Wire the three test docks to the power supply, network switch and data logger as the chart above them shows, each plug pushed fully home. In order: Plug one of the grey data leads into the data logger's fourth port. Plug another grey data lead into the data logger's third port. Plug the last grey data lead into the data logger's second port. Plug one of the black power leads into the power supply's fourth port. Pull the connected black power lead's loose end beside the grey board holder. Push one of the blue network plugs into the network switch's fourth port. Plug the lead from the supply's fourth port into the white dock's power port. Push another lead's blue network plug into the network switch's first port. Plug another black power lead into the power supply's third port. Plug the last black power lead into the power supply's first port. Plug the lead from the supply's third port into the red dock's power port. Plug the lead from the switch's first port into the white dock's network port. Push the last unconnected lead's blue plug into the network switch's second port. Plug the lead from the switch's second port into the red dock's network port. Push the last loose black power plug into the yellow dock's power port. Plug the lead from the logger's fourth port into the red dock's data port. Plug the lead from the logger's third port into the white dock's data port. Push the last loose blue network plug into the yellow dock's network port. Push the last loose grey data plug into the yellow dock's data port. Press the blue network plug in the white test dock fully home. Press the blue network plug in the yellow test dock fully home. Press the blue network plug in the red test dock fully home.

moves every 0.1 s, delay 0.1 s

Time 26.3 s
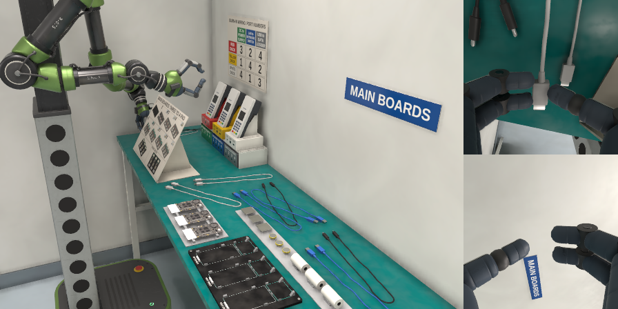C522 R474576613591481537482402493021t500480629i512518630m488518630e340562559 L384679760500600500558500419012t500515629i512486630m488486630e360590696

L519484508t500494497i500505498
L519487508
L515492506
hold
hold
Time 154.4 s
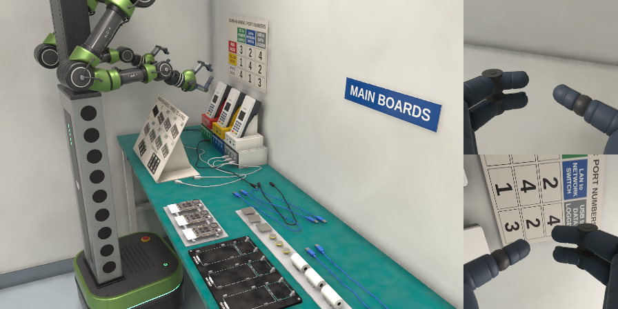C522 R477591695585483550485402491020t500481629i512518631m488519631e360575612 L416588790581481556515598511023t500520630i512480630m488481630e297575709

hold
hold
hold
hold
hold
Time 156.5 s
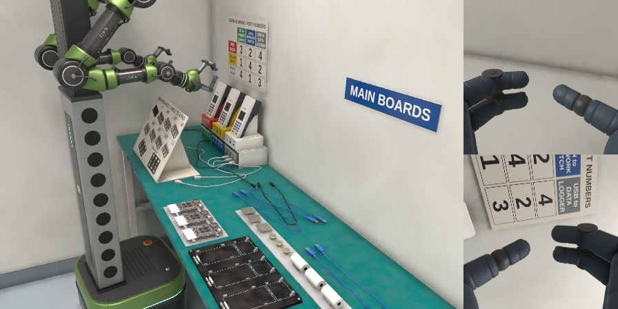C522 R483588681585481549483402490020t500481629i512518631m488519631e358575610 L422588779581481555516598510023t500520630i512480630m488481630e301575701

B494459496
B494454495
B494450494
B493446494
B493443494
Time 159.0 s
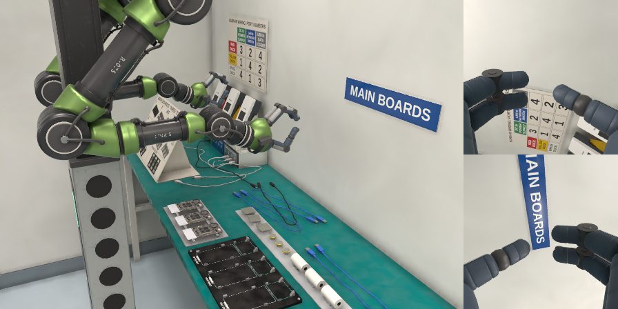C522 R544588511591481538482402492020t500481629i512518631m488519631e410575458 L495588616588481544517598508023t500520630i512480630m488481630e365575555

B493444494
B493448494
B494452495
B494457495
B495461496
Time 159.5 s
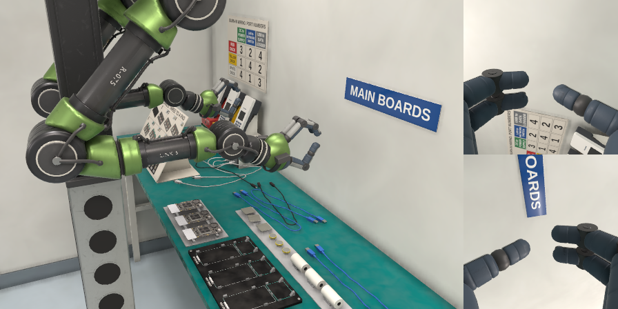C522 R551588483591481536482402492020t500481629i512518631m488519631e417575431 L505588588588481543517598508023t500520630i512480630m488481630e374575529

B495466496
B496470497
B497475497
B498480498
B498486498
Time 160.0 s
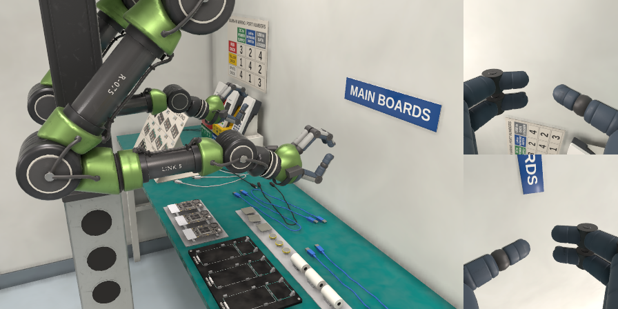C522 R556588466592481535482402493020t500481629i512518631m488519631e421575415 L511588572589481542517598508023t500520630i512480630m488481630e380575514

B499491499
hold
hold
hold
hold
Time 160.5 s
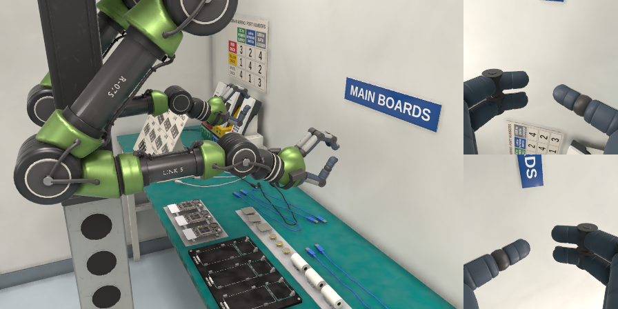C522 R556588463592481535482402493020t500481629i512518631m488519631e422575411 L512588569589481541517598508023t500520630i512480630m488481630e381575510

hold
hold
L510516501t500498500i500503500m500502500
L519532503500499501500t500496498i500502499m500502499
L525544507498495503500t500498500i500502500m500502500
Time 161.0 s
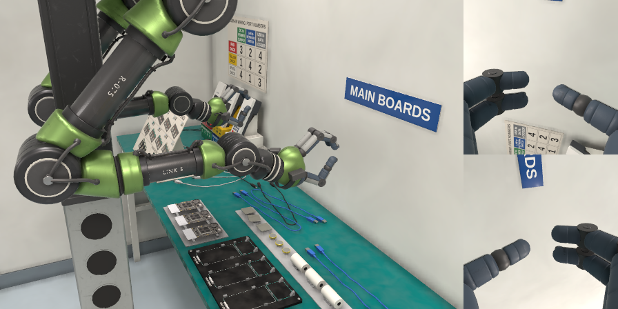C522 R556588463592481535482402493020t500481629i512518631m488519631e422575411 L513590570589481541517598508021t500520630i512481630m488481630e381576510

L524545509497489505500t500496498i500503499m500503499
L521543512495482508500t500500501i500500501m500500501
L518542514492473512500i500500501m500500501
L516539516489465514500
L513537518486460515500
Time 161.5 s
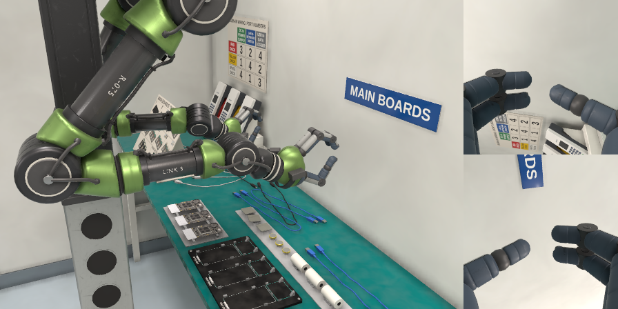C522 R556588463592481535482402493020t500481629i512518631m488519631e422575411 L521608574582491556508600505017t500517629i512483630m488483630e389586530

L512535518483459514500
L511535519481459512500
L510534520480459510500
L508534522479459508500
L506532524478459506500
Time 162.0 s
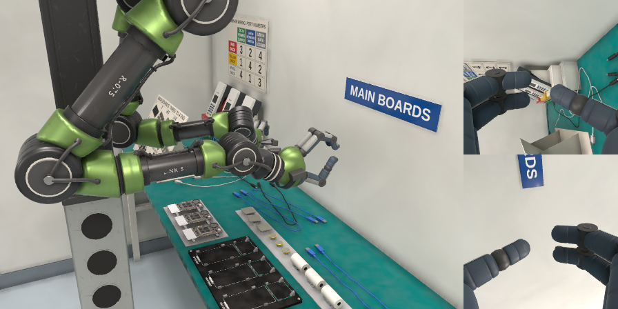C522 R557588463592481535482402493020t500481629i512518631m488519631e422575411 L525624583538520590493598481018t500518630i512483631m488483631e419599537

L505531526477460503500
L504530527477460500500
L503530528478460498500
L502530529478460495500
L500529530479460493500
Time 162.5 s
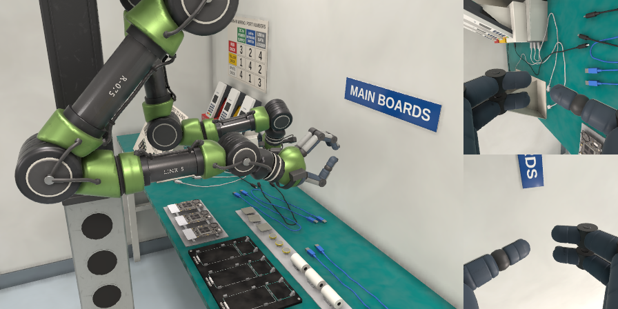C522 R557588463592481535482402493020t500481629i512518631m488519631e422575411 L526639595479552583514585450018t500518630i512483631m488483631e449602539

L499528531480460490500
L497528531482460488500
L495528532484460485500
L494527532485461483500
L493526532487461481500
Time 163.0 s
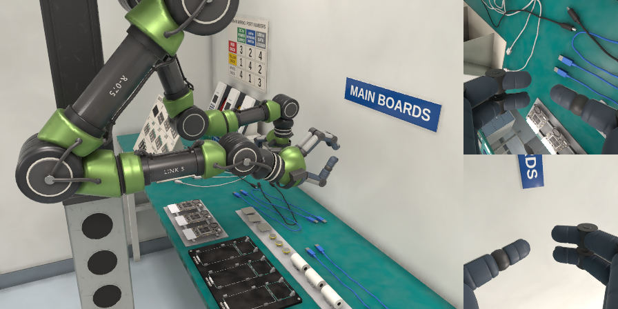C522 R557588463592481535482402493020t500481629i512518631m488519631e422575411 L525652607451576543557565450018t500518630i512483631m488483631e465598549

L492526532490461480500
L490526532492460480500
L490525531495460479500
L489524530497460478500
L488524529500461478500
